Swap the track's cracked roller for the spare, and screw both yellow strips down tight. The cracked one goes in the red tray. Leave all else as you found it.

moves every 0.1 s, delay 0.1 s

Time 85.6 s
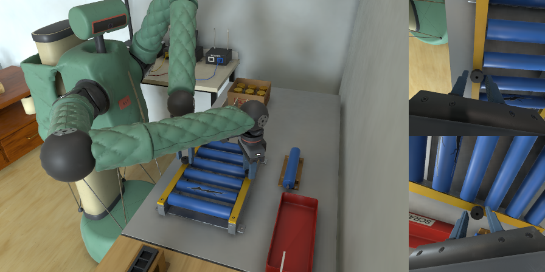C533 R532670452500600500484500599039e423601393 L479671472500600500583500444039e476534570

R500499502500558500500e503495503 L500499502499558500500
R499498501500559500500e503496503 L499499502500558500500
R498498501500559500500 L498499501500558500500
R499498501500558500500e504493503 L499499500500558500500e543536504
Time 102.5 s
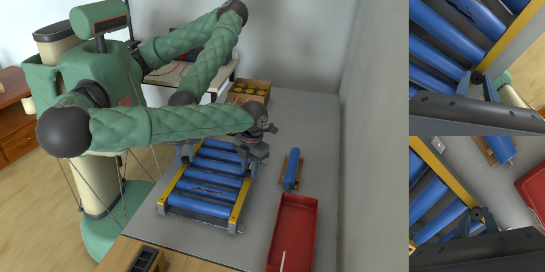C533 R533671453500600501582500443028e422590397 L479671472499600500403499474028e523571582

R499495501500442500500e505515496 L500496501500446500500e479474493
R499495501500441500500e505515496 L500496501500445500500
R499495501500442500500e505514496 L500496501501446499500
R499495501500442500500e505513497 L500496501501446499500
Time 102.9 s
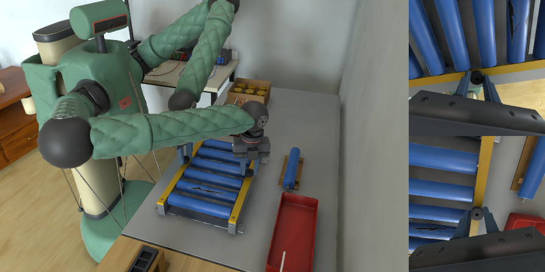C533 R533671453500600501599500512028e422593395 L479671472499600500440499420028e515562581

R499495501500442500500e505513497 L500496501500446499500
R499495501500443500500e505513497 L500496501500447499500
R499495501500442500500e505513497 L500496501500447499500
R499495501500441500500e505512498 L500496501500446499500
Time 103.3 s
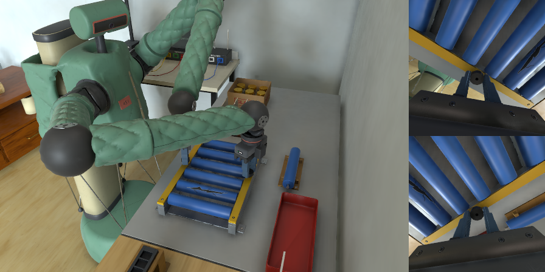C533 R532671453499600500559500580028e422598394 L479671472499600500510500401028e503550578

R499495501500441500500e505511498 L500496501500445499500
R499495501500445500500e504510498 L500496501500449500500
R499496501500464500500 L499497501500467500500
R500500502500486500500
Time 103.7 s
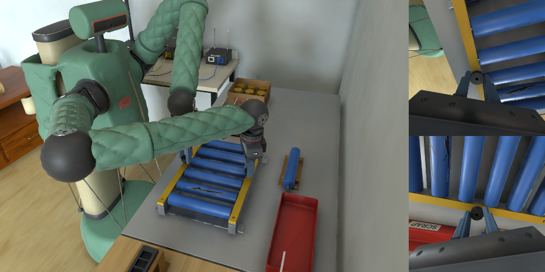C533 R532670452500600500485500599028e422601393 L479670472500600500574500433028e487539574

L500499502500498500500
hold
hold
R499498501 L499498501
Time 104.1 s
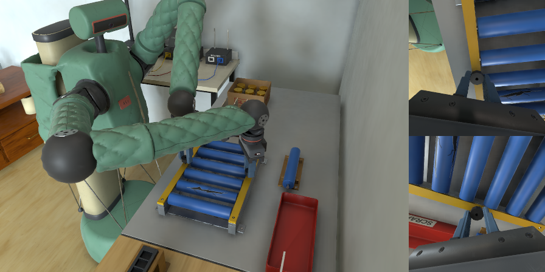C533 R533670453499600500480500598028e423601393 L480671472500600500577500436028e485537573

hold
hold
hold
R499498500
R499498500 L499499501
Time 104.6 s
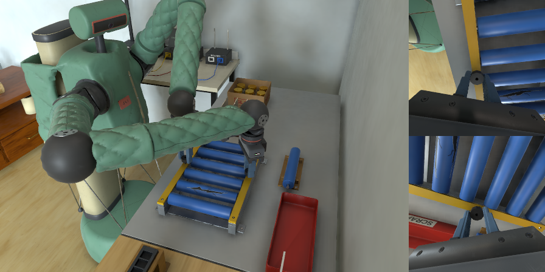C533 R532670453499600500480500598028e423601393 L480671472500600500577500436028e485538573

hold
hold
R499493501 L500493501
R499487500500501500500e502490504 L500486502500502500500
R498479496499506500500e498480506 L501479506500509500500
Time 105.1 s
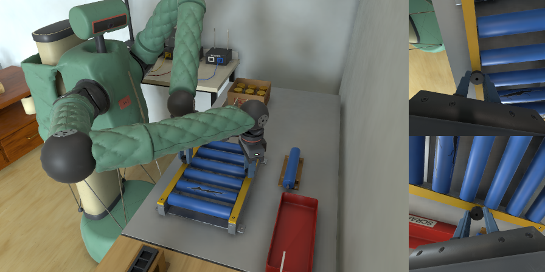C533 R532670452499600500480500598028e422601393 L479670472500600500577500436028e485537573

R495476490499514500500e493473507 L503476513500518500500
R491480476500525500500e484478503 L508480526500531500500
R487489463500534500500e477491497 L512489538500542500500
R484496452500543500500e472503492 L514496544500550500500
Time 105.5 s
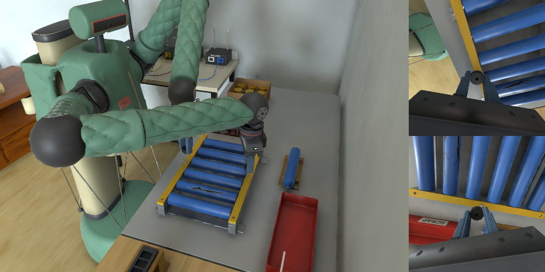C533 R531662447500600500499500600028e418591395 L481662477500600500559500419028e490536583

R482498449500548500500e473507491 L514498544500553500500
R482498449500551500500e473508491 L513498543500554500500
R481498448500553501500e476506493 L513499544500555500500
R481498449499554501500e478507494 L513499543501555500500
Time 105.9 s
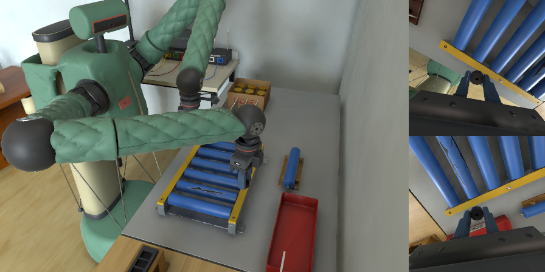C533 R525661427500600501560499580028e405592390 L486661494500600499490499401028e509545604

R482498450499552500500e481507495 L513498541501554500500
R483506451499551500500e483509495 L513499542500555500500e534535543
R484515455500548500500e488510495 L513500542500554500500e529535544
R488530467500544500500e496512495 L513507542500555500500e528538543
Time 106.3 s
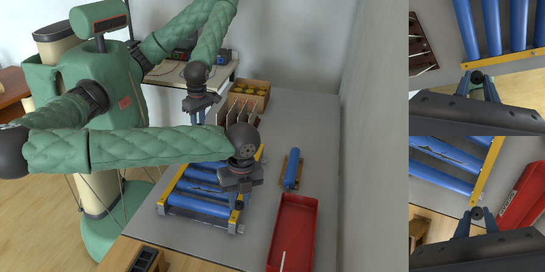C533 R519662405500600501598500518028e394595388 L491661512500600500423500436028e523558624

R493540483499536500500e503513496 L513516540500553500500e527542537
R497543494499523500500e510512497 L510530530500552500500e526544522
R499537499e512511498 L506543519500547500500e524545505
R500528501e511507499 L501545508500531500500
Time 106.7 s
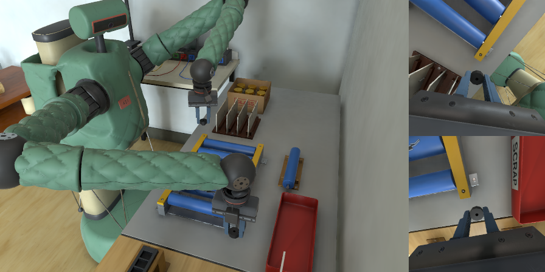C533 R516677395500600501595500467028e391599386 L495668527500600500400500507028e533573641

R499518501500500500500e512500501 L499537503500512500500
R498507502 L498526501
R499500502 L498519502
L499509501
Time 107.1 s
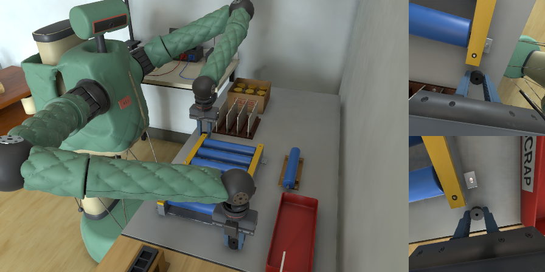C533 R516686395500600501594500466028e393600386 L496685529499600500406499534028e539585638

R500499501500500500514 L500502501500500500514
hold
hold
hold
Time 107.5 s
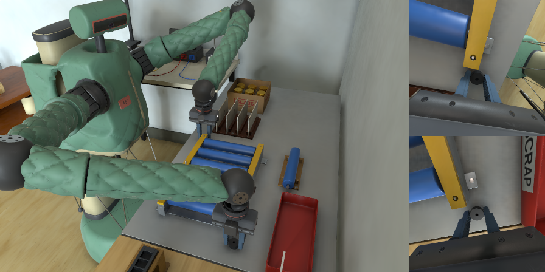C533 R516687395500600501594500466041e393600386 L496687529499600500406499534039e539585638

hold
hold
hold
R499490501 L500491501
R499481501500500500494 L500482501500500500494
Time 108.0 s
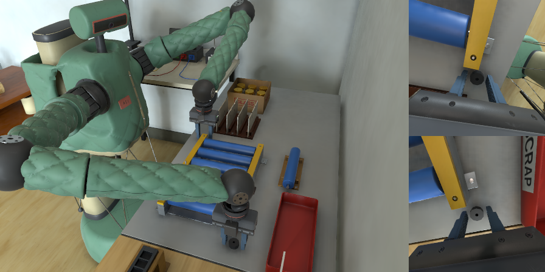C533 R516687395500600501594500466042e393600386 L496687529499600501406499534042e539585638

R499469502 L499470501
R500461504 L498462499e493485505
R504455512 L496456490e491481497
R507457522 L492457479e491482483
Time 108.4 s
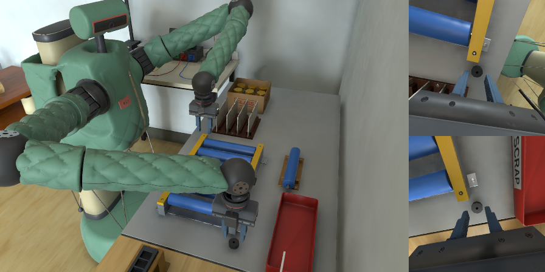C533 R516676396500600501594500466036e391597386 L496676529499600500406499534036e537580641

R512469536 L488469465e494488464
R515484546 L485485456e496494450
R517494553 L483495450
R516498552 L482498450499500499500
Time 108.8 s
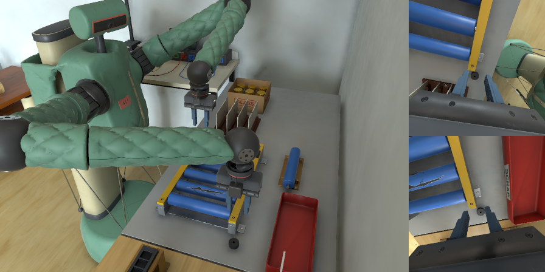C533 R520664409500600501594500466036e396590390 L492664515499600501406499534036e533573629

R516498553e533487511 L482499450
R516497554e535490511 L481498450
R517498554e537490513 L482499449
R517500553e538490515 L482500449
